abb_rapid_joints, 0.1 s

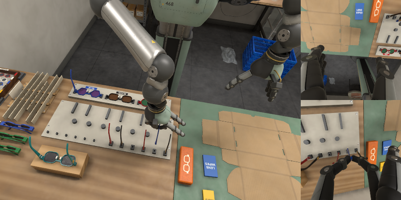R joints 96 6 -110 62 -71 23 59, 612 -9 169, -8 15 -99, 2 99 15, 0, tips 0 -8 144, 23 94 137, 0 7 146, -23 94 136. L joints 138 46 -131 113 -75 27 -121, 487 292 326, 0 0 -100, 0 -100 0, 126, tips 0 76 145, 23 -74 147, 0 -74 147, -23 -74 147. Torso joints 780. Base. Camera 991 -34 815, -61 -4 -79, -16 98 8
T_ROB_R: MoveAbsJ [96.3,6.2,-109.7,62.4,-70.5,22.8,59.4], vmax, fine, tool0;
T_ROB_R: g_MoveTo 0.0;
T_ROB_R: Set_thumb [0.0,-8.0,143.5];
T_ROB_R: Set_index [23.0,93.6,136.8];
T_ROB_R: Set_middle [0.0,6.8,145.6];
T_ROB_R: Set_ring [-23.0,94.0,136.5];
T_ROB_L: MoveAbsJ [137.6,46.4,-130.9,113.1,-74.8,26.9,-121.2], vmax, fine, tool0;
T_ROB_L: g_MoveTo 126.1;
T_ROB_L: Set_thumb [0.0,75.7,144.9];
T_ROB_L: Set_index [23.0,-74.0,146.6];
T_ROB_L: Set_middle [0.0,-74.0,146.6];
T_ROB_L: Set_ring [-23.0,-74.0,146.6];
Set_torso [780.2];
Set_base [0.0,0.0,0.0];

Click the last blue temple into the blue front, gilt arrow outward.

T_ROB_R: MoveAbsJ [96.8,12.8,-106.2,78.8,-70.4,17.1,68.4], vmax, fine, tool0;
T_ROB_R: g_MoveTo 0.4;
T_ROB_R: Set_thumb [0.0,16.5,128.5];
T_ROB_R: Set_index [23.0,89.2,139.6];
T_ROB_R: Set_middle [0.0,-29.9,118.5];
T_ROB_R: Set_ring [-23.0,89.6,139.5];
T_ROB_L: MoveAbsJ [137.4,46.5,-131.0,113.2,-74.6,26.6,-121.2], vmax, fine, tool0;
Set_torso [782.4];
Set_base [0.0,0.1,0.0];
